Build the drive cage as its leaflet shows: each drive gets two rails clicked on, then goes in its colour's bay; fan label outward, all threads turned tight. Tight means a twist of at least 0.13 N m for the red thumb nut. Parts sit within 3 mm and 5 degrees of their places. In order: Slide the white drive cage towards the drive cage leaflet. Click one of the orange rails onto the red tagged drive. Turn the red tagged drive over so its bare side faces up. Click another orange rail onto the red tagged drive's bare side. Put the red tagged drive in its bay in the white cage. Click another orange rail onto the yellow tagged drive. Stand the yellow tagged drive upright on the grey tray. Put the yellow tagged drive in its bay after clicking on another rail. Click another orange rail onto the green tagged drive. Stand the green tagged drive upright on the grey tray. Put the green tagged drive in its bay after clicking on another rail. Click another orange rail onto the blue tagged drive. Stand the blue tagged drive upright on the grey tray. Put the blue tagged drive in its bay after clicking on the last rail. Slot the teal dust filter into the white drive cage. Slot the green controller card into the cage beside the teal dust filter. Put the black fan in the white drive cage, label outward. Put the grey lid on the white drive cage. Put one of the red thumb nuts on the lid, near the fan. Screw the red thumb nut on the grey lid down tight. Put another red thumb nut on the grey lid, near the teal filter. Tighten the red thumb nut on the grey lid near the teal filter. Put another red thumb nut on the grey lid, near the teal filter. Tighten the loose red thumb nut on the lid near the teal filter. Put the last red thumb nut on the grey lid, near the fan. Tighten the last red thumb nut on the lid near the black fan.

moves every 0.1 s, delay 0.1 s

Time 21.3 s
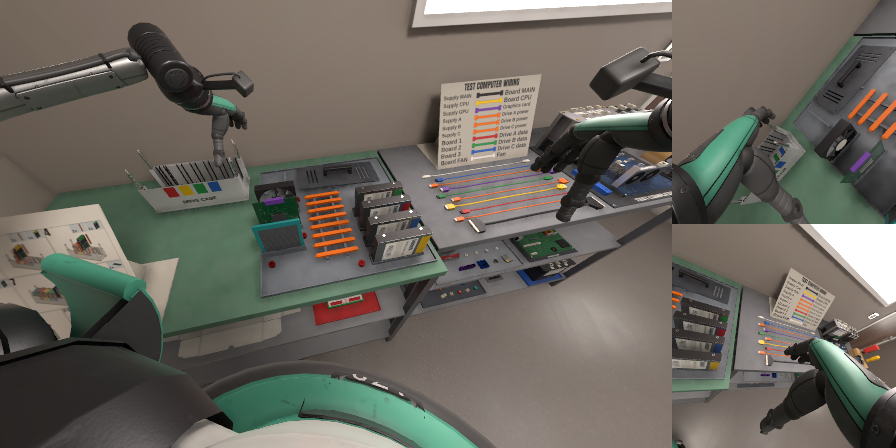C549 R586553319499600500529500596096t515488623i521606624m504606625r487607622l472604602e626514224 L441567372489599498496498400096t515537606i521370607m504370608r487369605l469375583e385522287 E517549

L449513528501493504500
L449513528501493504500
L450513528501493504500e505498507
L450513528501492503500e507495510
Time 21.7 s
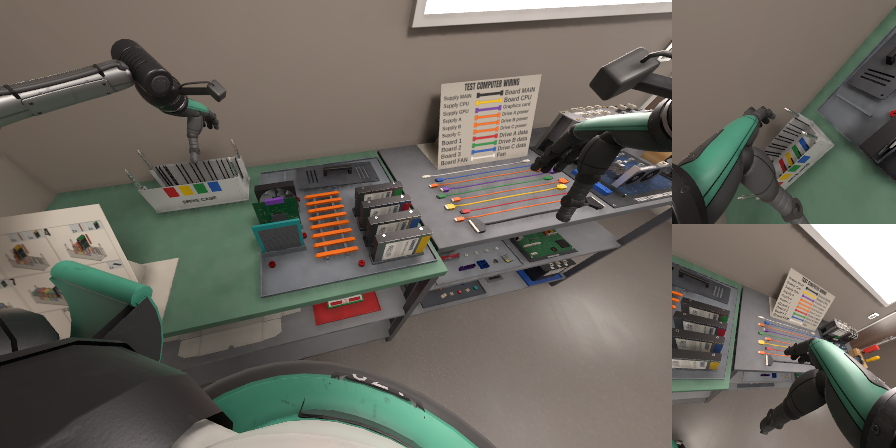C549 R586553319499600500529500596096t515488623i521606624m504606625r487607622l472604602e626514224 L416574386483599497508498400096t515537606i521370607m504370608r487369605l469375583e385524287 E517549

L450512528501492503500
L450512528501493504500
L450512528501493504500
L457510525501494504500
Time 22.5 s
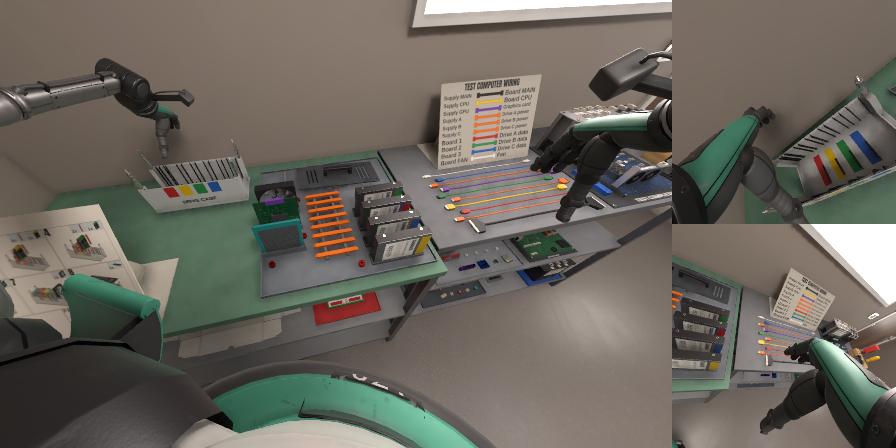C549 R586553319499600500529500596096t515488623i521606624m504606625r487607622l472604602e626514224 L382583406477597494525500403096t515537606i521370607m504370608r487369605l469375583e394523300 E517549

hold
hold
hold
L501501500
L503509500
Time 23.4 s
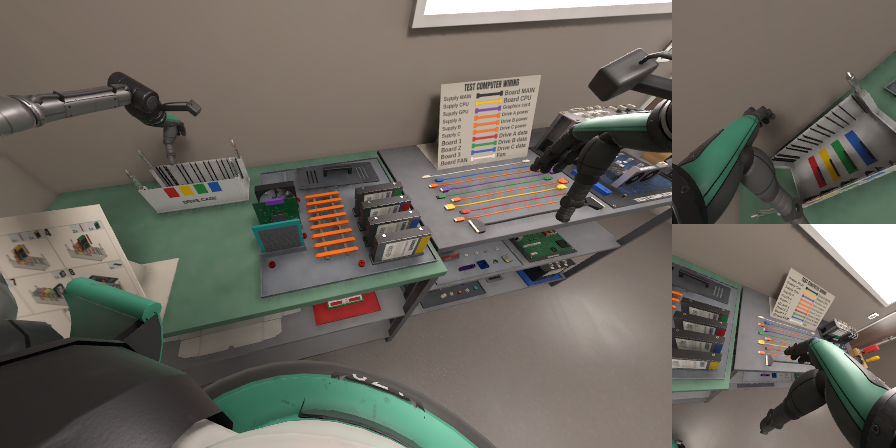C549 R586553319499600500529500596096t515488623i521606624m504606625r487607622l472604602e626514224 L384590406477597494524500403096t515537606i521370607m504370608r487369605l469375583e395524302 E517549

L508533501501502500500
L506527501501502499500
L502521500
L501517500
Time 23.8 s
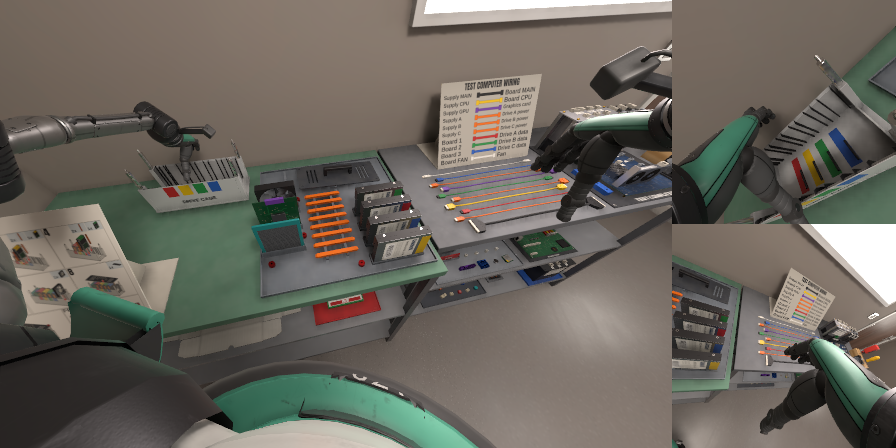C549 R586553319499600500529500596096t515488623i521606624m504606625r487607622l472604602e626514224 L387604406478597495521500402096t515537606i521370607m504370608r487369605l469375583e398528304 E517549

L500517500
L500517500
L500517499
L501512494
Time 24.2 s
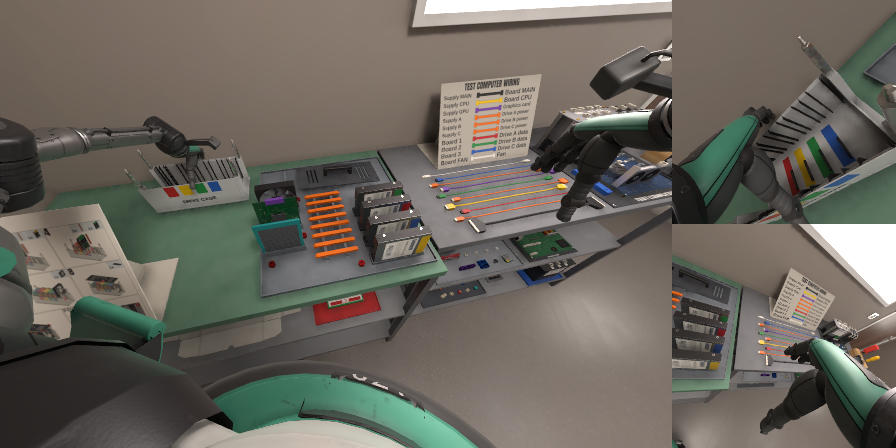C549 R586553319499600500529500596096t515488623i521606624m504606625r487607622l472604602e626514224 L387612407478598495521500402096t515537606i521370607m504370608r487369605l469375583e400532306 E517549

L502506488
L503503485
L504502482
L504501479i501507506
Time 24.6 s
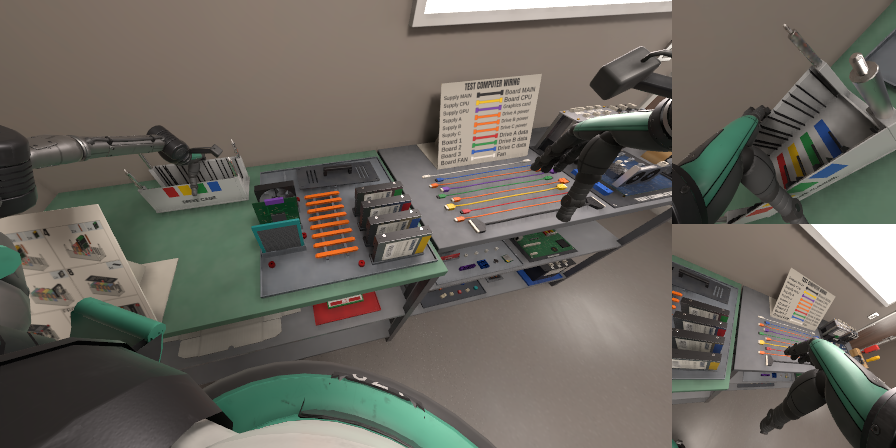C549 R586553319499600500529500596096t515488623i521606624m504606625r487607622l472604602e626514224 L388616403478598496521501402096t515537606i521364602m504367607r487367603l469375583e398532304 E517549

L505501476i501510509m501505503r501505503
L505503473i501513511m501507504r501507505
L505506472i502516513m501509505r502508506
L504509472i502519514m501511506r502510507
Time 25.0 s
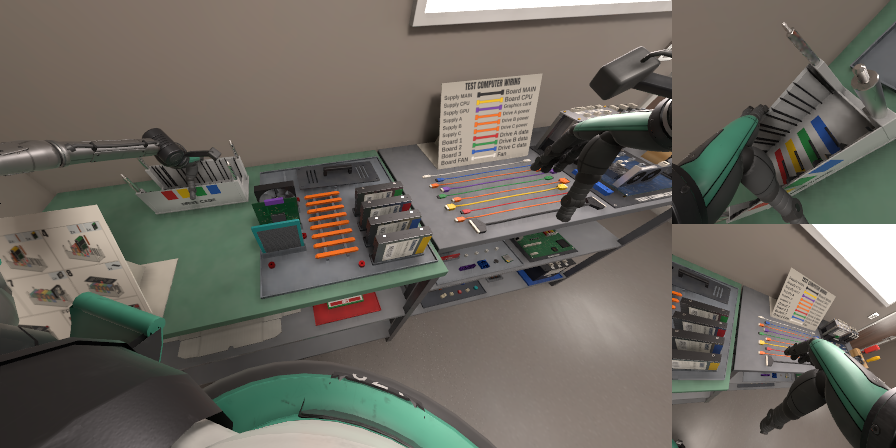C549 R586553319499600500529500596096t515488623i521606624m504606625r487607622l472604602e626514223 L390614397478598498521502402096t515537606i520360598m503363604r486363599l469375583e392530297 E517549

L504512471i503522516m502512507r502511508
L503514470i503524517m502514508r502512509
L501514469i502524516m501515508r502514509
L500515467i502526517m501516508r501515510
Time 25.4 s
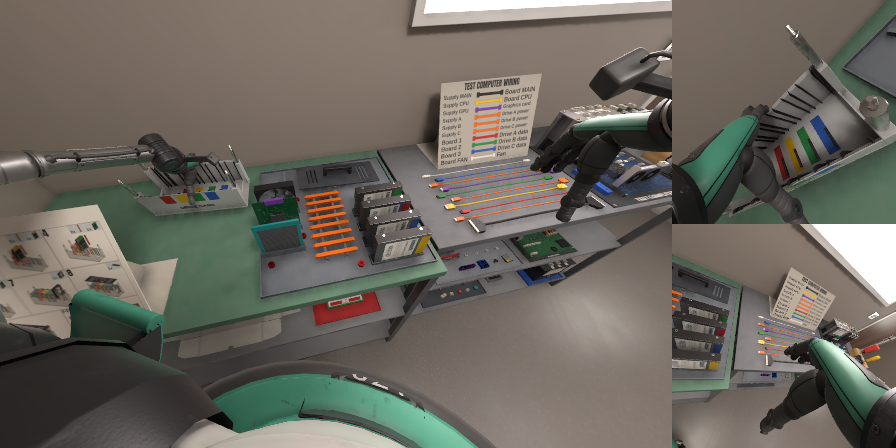C549 R586553319499600500529500596096t515488623i521606624m504606625r487607622l472604602e625514223 L392612391478598501520505402096t515537606i521362600m504363604r487363599l469375583e387530291 E517549

L501519465i502528518m501518509r502517511
L501523464i503529518m501519510r502517511
L499500500500500500500i504530519m502521510r503519512
L498503505499500500500i504532519m502523511r503520512
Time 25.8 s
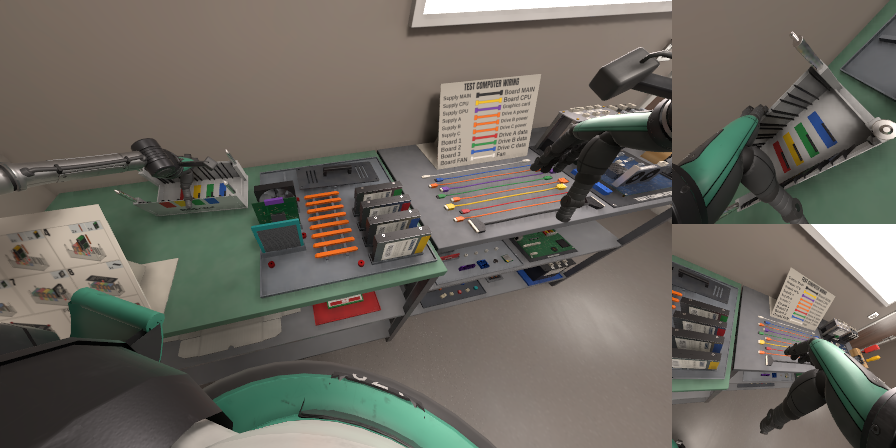C549 R586553319499600500529500596096t515488623i521606624m504606625r487607622l472604602e625514224 L392609387478597505520510403096t515537606i519363600m503362604r486363600l469375583e382530284 E517549

Li503524512m502516506r502514507
L500510492i502517508r501507504
Li502516507m501508503r501505503
Li502514507m501506503r501504502
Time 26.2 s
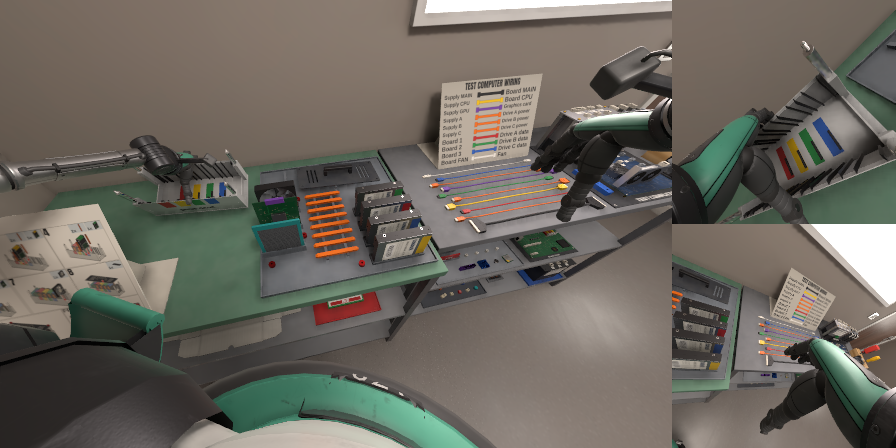C549 R586553319499600500529500596096t515488623i521606624m504606625r487607622l472604602e626514223 L393607389477597509520514403096t515537606i522377612m505376611r488377609l469375583e383530284 E517549

L500509492i501513506m501505502r501502501
L499509494i501511506m501504502r501501501
L499509495i501510505m500503501r501500500
L499508495i501509505m500503501r501499500
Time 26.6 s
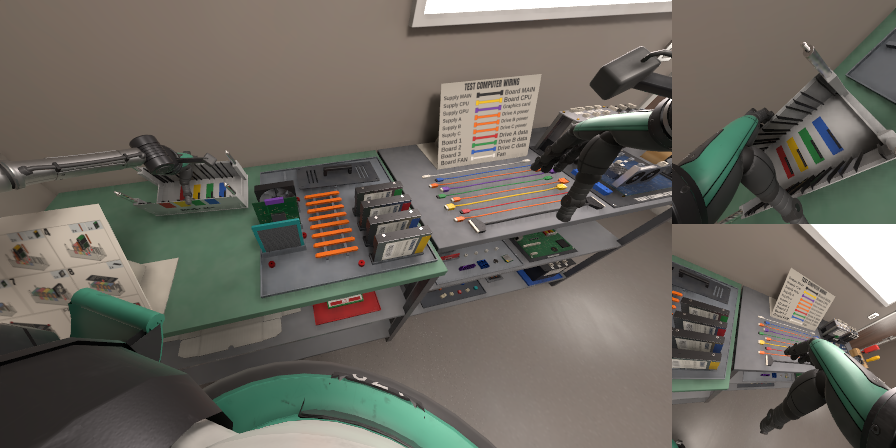C549 R586553319499600500529500596096t515488623i521606624m504606625r487607622l472604602e626514224 L393607389477597508520513403096t515537606i522376611m505375611r488375608l469375583e383530285 E517549

L499506495i501509504m500502500r500499499
L499504495i501509504r500499499
L499504496i500508504m500502500r500499499
L499503497i500508504m500502501r500499499
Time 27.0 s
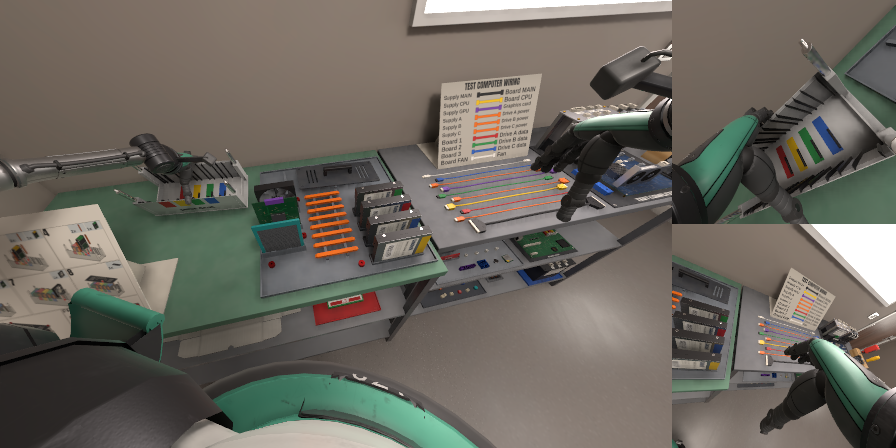C549 R586553319499600500529500596096t515488623i521606624m504606625r487607622l472604602e626514224 L392607389478597507520511403096t515537606i522374610m505373610r488373607l469375583e384530285 E517549

Li500507504m499501501r500498499
L499502497i499506504m499501501r499498499
L499503498m499501501r499498499
L499504500i499506504
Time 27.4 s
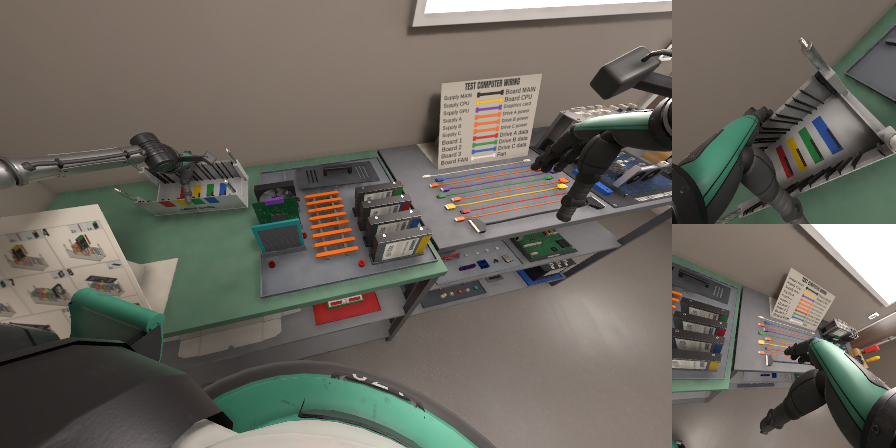C549 R586553319499600500529500596096t515488623i521606624m504606625r487607622l472604602e626514223 L392608389478597505520510403096t515537606i523373609m505371609r488370605l469375583e384530286 E517549

L499506502m499501500
L498507503i499506503m499501500
L498507503
L498507503i498506504m499501501
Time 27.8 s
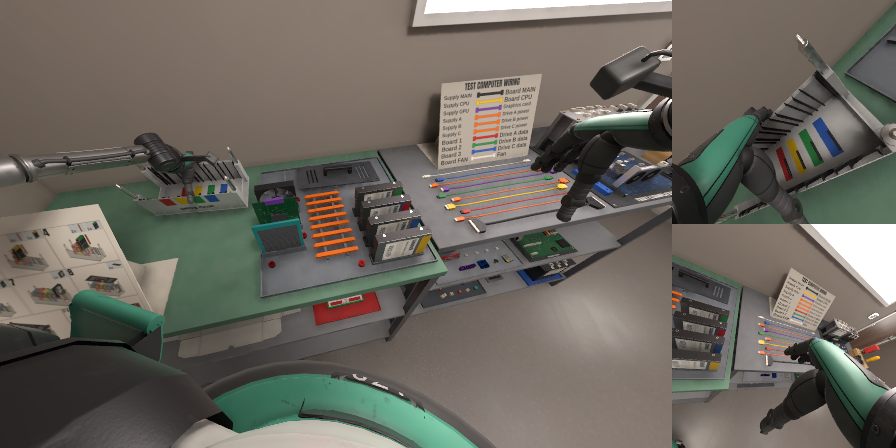C549 R586553319499600500529500596096t515488623i521606624m504606625r487607622l472604602e626514224 L392609391478597505520509402096t515537606i522371608m504370608r488369605l469375583e386530289 E517549

L498507503i498506504
L498507502
L498508502
L498508502m499502500
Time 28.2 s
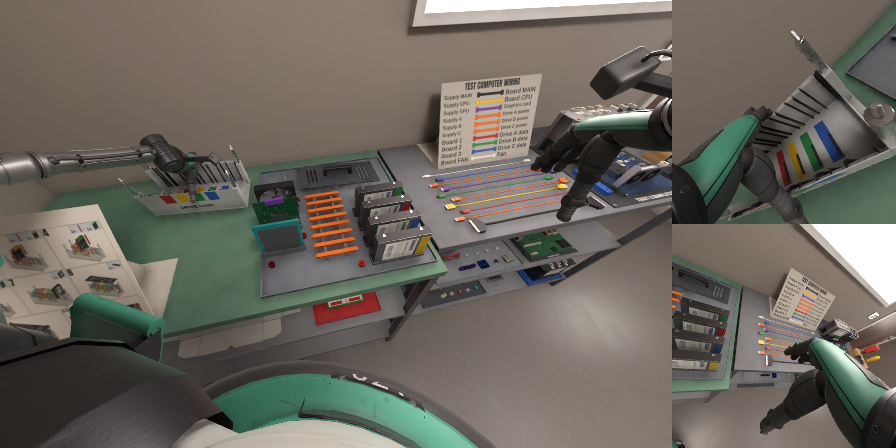C549 R586553319499600500529500596096t515488623i521606624m504606625r487607622l472604602e626514223 L392612394478597504520509402096t515537606i521370607m504369608r488368604l469375583e388530292 E517549

L498508501
L498507500r500502501
L498506500
L498506499
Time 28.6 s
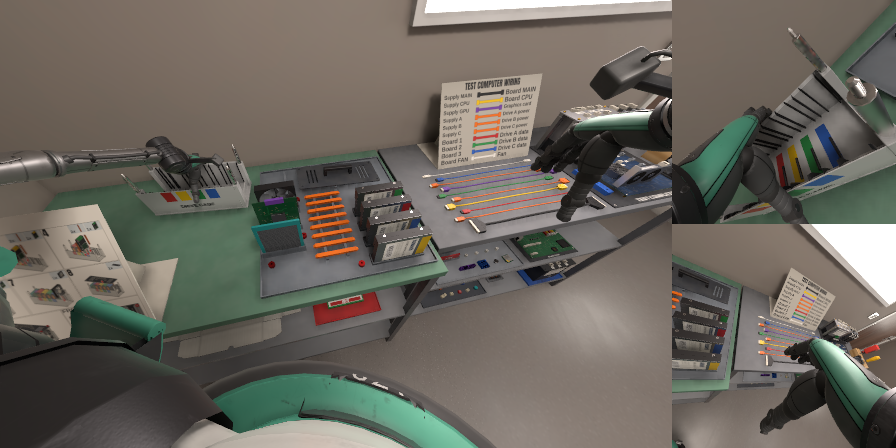C549 R586553319499600500529500596096t515488623i521606624m504606625r487607622l472604602e626514223 L392615397478598504520509402096t515537606i521369606m504370608r487368604l469375583e391531296 E517549

L498505499i498509506r500503502
L498504500
L497505502m500501501
L497505504t500499500i499509506
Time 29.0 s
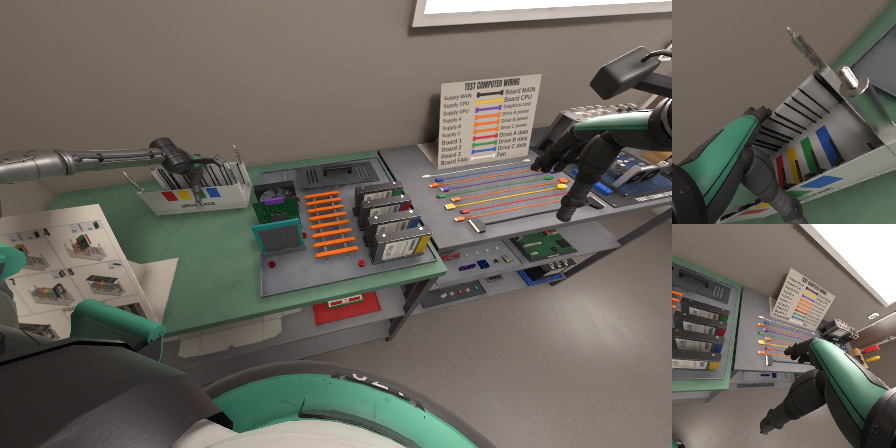C549 R586553319499600500529500596096t515488623i521606624m504606625r487607622l472604602e626514224 L392617399478598504520509402096t515537606i521369606m503370608r487368604l469375583e392532298 E517549

L496501506
L496494506r500502501
L497486507t500498502m500499500
L498480506r500499500e498491498
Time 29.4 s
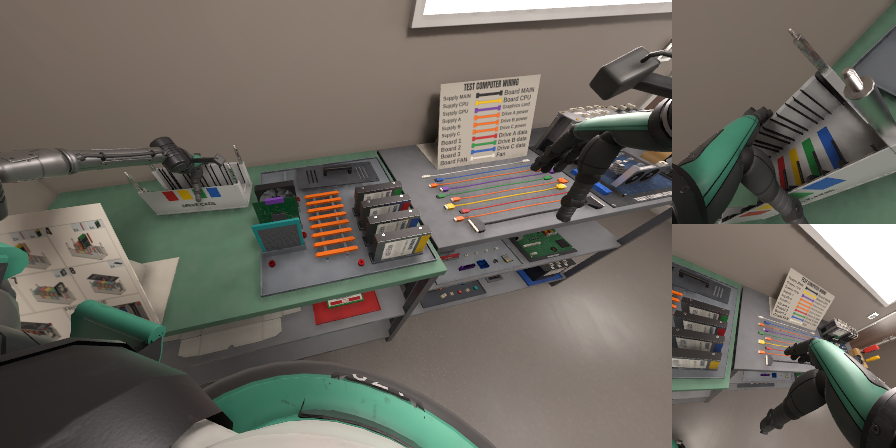C549 R586553320499600501529500596096t515488623i521606624m504606625r487607622l472604602e625514225 L391616401478597505520509402096t516537605i521372608m504371609r488370605l469375583e392532300 E517549

L499477501499500500500t500499501i500498499m500505504r500504504l501504504
L500478493496501500500i501495497m500511509r500510508l502508509
L500482483492502499500i501495497m500512510r500512510l502509509
L500487475488503499500m500512509r500512509l501507508
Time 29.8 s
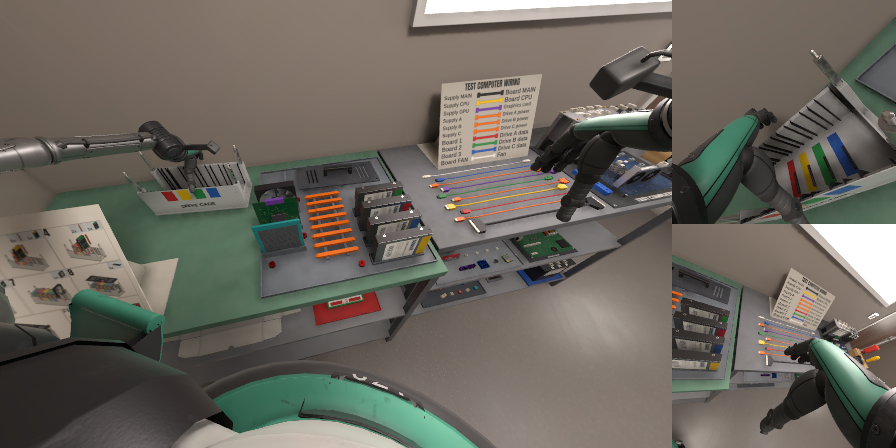C549 R586553319499600500529500596096t515488623i521606624m504606625r487607622l472604602e626514224 L391607400478597503519507402096t515536606i520375611m504375613r488374609l470379588e391529296 E517549

L499493472487503499500m500513508r500512508l501509508
L499496475488503498500m500513506r500513506l500509508
L500497483491502499500m500513504r500513504l501511508
L500499492495501500500m500512502r500512502l500509506
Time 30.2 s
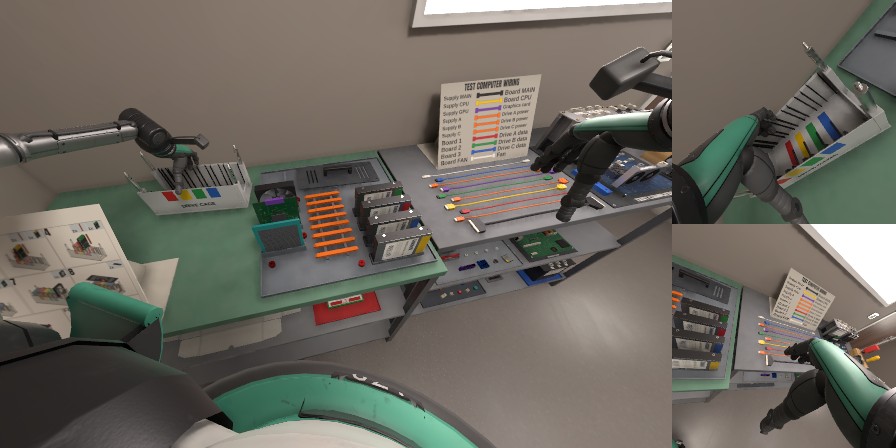C549 R586553319499600500529500596096t515488623i521606624m504606625r487607622l472604602e626514224 L390603390479597489515492402096t515536606i521373609m504388623r488388619l472388597e387528291 E517549

L500499498m500511501r500511501l501510506
Lm500512500r500512500l500508504
Lt500497503i500502501m501500500r500490499l500496498
Lt500485510i500509505m500502500r500487499
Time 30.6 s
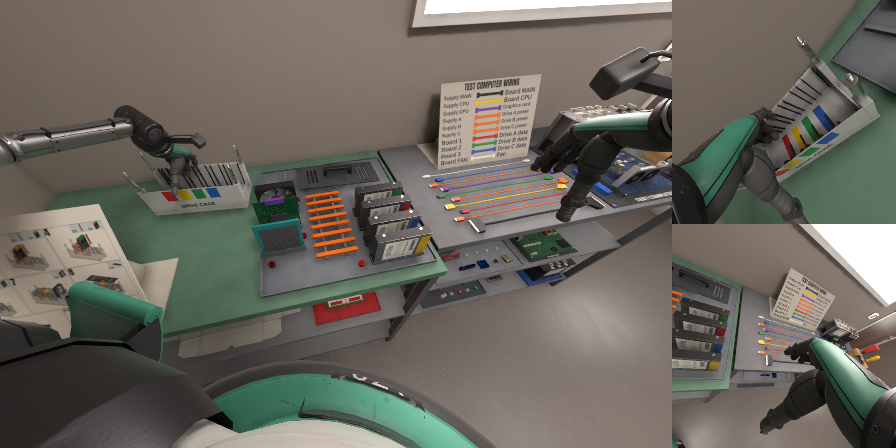C549 R586553319499600500529500596096t515488623i521606624m504606625r487607622l472604602e626514224 L390602386479596483514486402096t515536606i521373609m504405626r488405622l472402606e386528290 E517549

Lt500497504i500503503m500503500r500504500l500502501
Lt500494504i500506506m500504499r500512500l500509505
Lt500495503i500507507m500504500r500512500l500510505
L500501500t500489507i500511508m500505500r500509500l501509503
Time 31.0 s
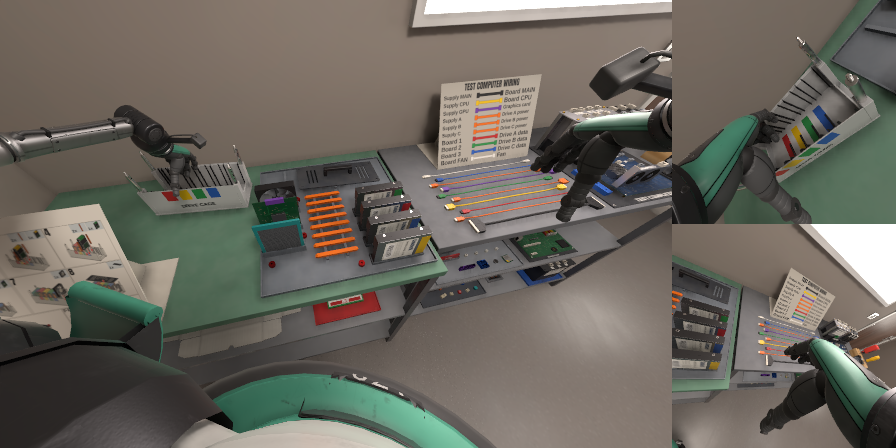C549 R586553319499600500529500596096t515488623i521606624m504606625r487607622l472604602e626514224 L390602386479596483514486402096t515530613i521378613m504409625r488405622l472402606e386528290 E517549

L500506500i500513508m500510500r500512500l501509502
L500511500500500499500t500494503i500514507m500512500r500512500l500511501
R500500500 L500515500t500497501i500514504m500512500r500512500l500513500
L500517500t500499500i500513502m500511500r500510500l500511500
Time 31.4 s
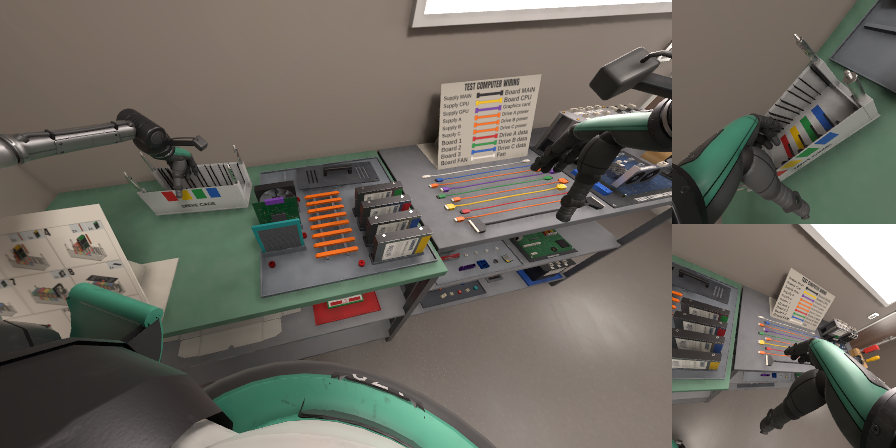C549 R586553319499600500529500596096t515488623i521606624m504606625r487607622l472604602e626514224 L390605387480596483514486402096t515519620i521392623m504418625r488418622l473415609e387528291 E517549

L500518501t500499500i500510500m500505500r500505500l500504500
L500518501501500499500t500497502i500511500m500503500r500504500l500503500
L500517500t500495503i500512500m500501500
L499516500t500493503i500512500
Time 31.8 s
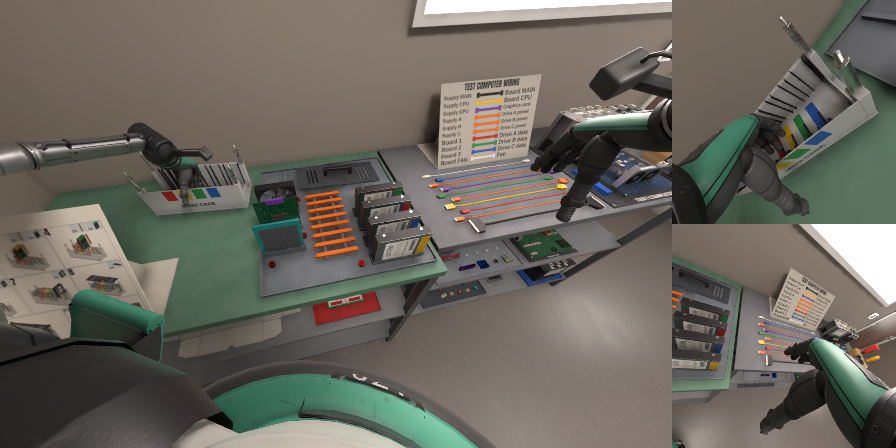C549 R586553319499600500529500596096t515488623i521606624m504606625r487607622l472604602e626514224 L390612387480596483514485402085t515517620i521406625m504428625r488427622l473424609e388530293 E517549

L500516500t500489503i500512500
L501513501t500489502i500512500
L500507500t500490501i500505500
L500502500t500488500i500505500
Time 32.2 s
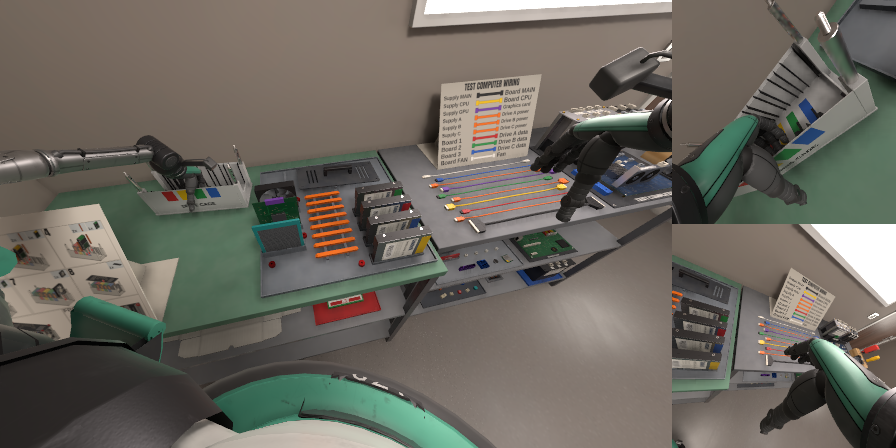C549 R586553319499600500529500596096t515488623i521606624m504606625r487607622l472604602e626514224 L390620387481597483514486402065t515506624i521424625m504429625r488428622l473426609e390531296 E517549

Lt500489500i500503500
Lt500497500i500505500m500503500r500503500l500503500
Lt500496500i500505500m500505500r500505500l500505500
Lt500495500i500505500m500505500r500505500l500505500
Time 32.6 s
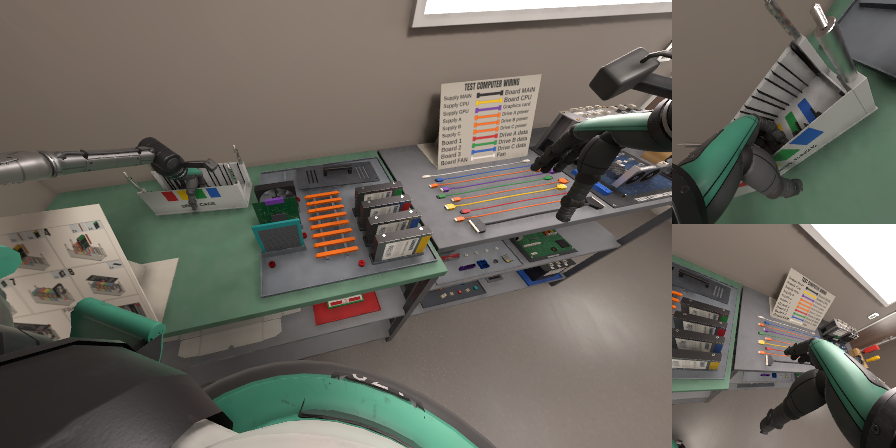C549 R586553319499600500529500596096t515488623i521606624m504606625r487607622l472604602e626514224 L390620387481597483514486402050t515494625i521428625m504429625r488428622l473426609e390531296 E517549

Li500505500m500505500r500505500l500505500
Lt500494500i500505500m500505500r500505500l500505500
Lt500493500i500505500m500505500r500505500l500505500
Lt500492500i500505500m500505500r500505500l500505500
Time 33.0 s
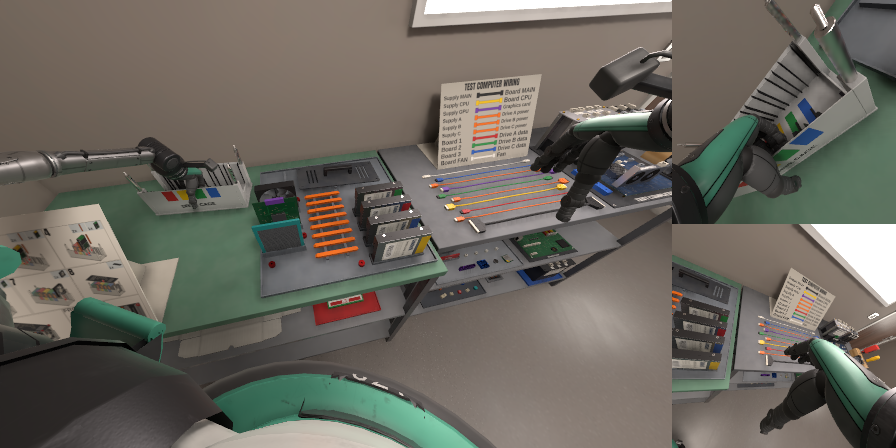C549 R586553319499600500529500596096t515488623i521606624m504606625r487607622l472604602e626514224 L390620387481597483514486402040t515489625i521434625m504435625r488435622l472432609e390531296 E517549

Lt500492500i500506500m500505500r500505500l500505500
Lt500492500i500506500m500505500r500506500l500505500
Lt500492500i500506500m500505500r500506500l500505500
Lt500492500i500506500m500505500r500506500l500505500
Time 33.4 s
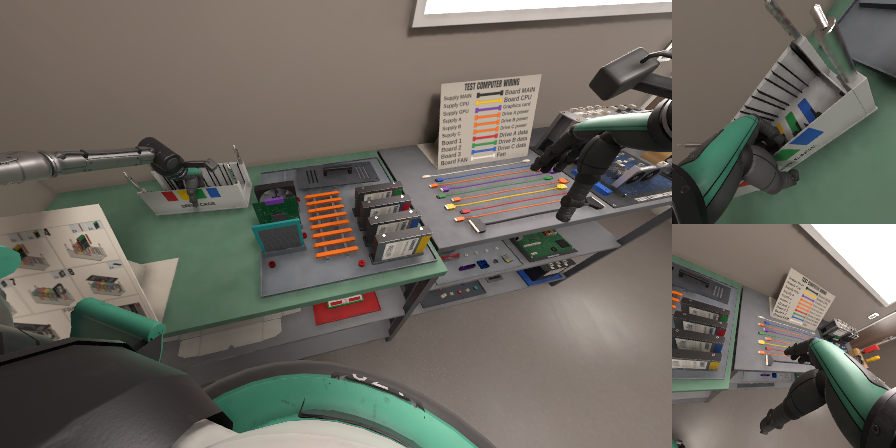C549 R586553319499600500529500596096t515488623i521606624m504606625r487607622l472604602e626514224 L390620387481597483514486402023t515479625i521442626m504442626r488442622l472440609e390531296 E517549

Lt500492500i500506500m500501500r500501500l500505500
Lt500492499r500500499l500504500
Lt500492499
Lt500493499
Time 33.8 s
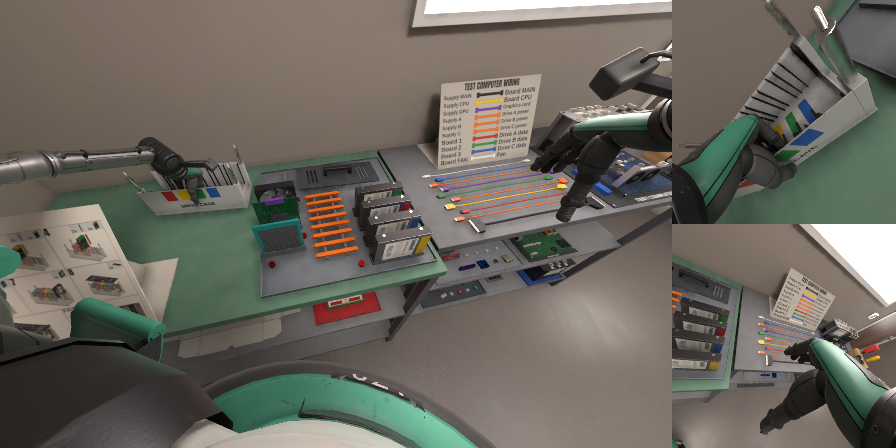C549 R586553319499600500529500596096t515488623i521606624m504606625r487607622l472604602e626514224 L391620387481597484514486402010t515471625i521447626m504444626r488445622l472445609e390531296 E517549

Lt500495500
Lt500496500
Lt501488496i499511496m500505498r500502499l500505500
Lt503475489i498518492m500509496r500504499
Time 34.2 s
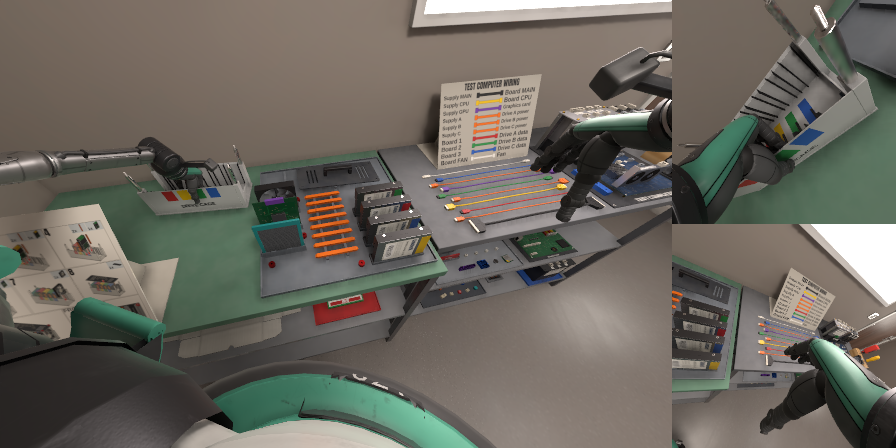C549 R586553319499600500529500596096t515488623i521606624m504606625r487607622l472604602e626514224 L390620387481597483514486402004t515464624i521448626m504444626r488444622l472447609e390531296 E517549

Lt505465481i498524488m501512494r501505498
Lr501505498
Lt504464481i495523488m501511495
Ll501502499
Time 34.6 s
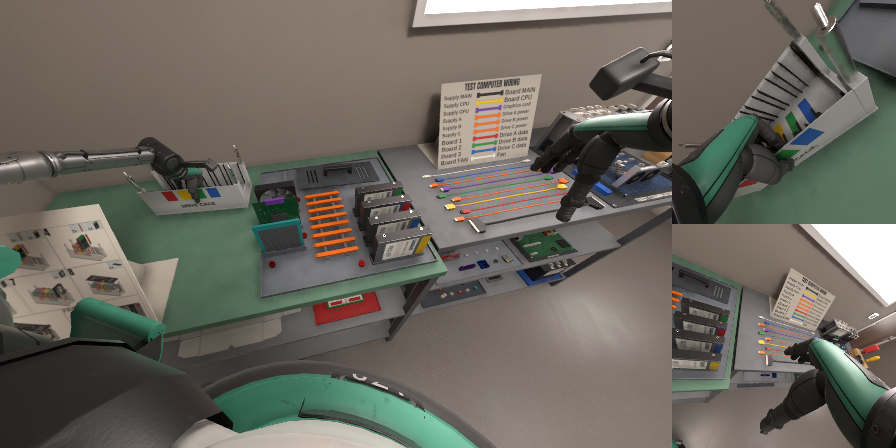C549 R586553319499600500529500596096t515488623i521606624m504606625r487607622l472604602e626514224 L390620387481597484513486402000t516462624i522450626m505446625r488446621l472451609e390531296 E517549

hold
L500500499500499499500
Le501496502
hold
hold
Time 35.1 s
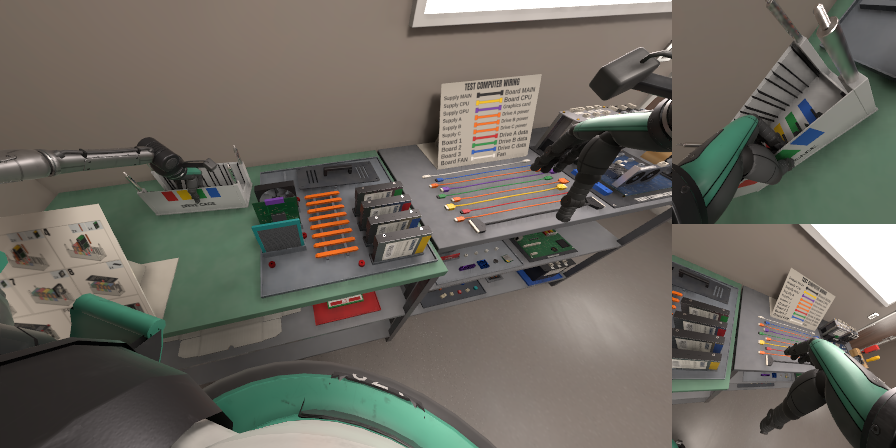C549 R586553319499600500529500596096t515488623i521606624m504606625r487607622l472604602e626514224 L390620387481597484513486402000t516463624i522450625m505446625r488446621l472452609e390531296 E517549

hold
L501497498
L501495496
L502494492
L504493488m500512494l502501499
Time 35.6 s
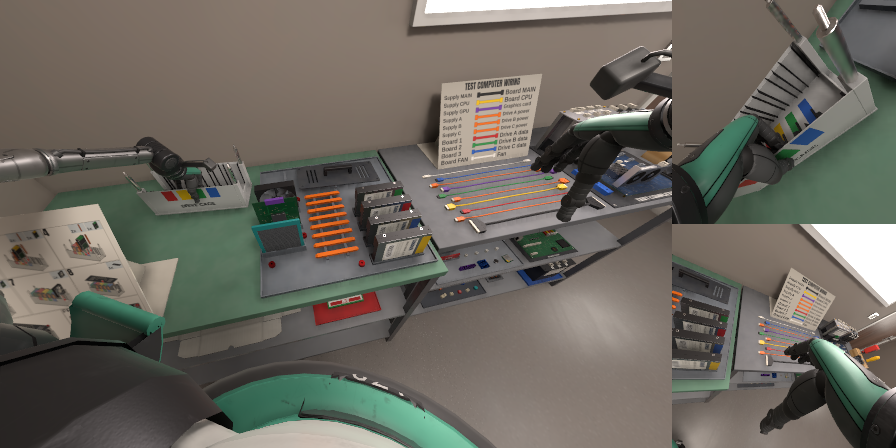C549 R586553319499600500529500596096t515488623i521606624m504606625r487607622l472604602e626514223 L391620387481597484513486402000t516462624i522450626m505445626r488446621l472451609e390530295 E517549

L505493485i496526487m500513493
L505492484
L504492485
L504492487i496525488
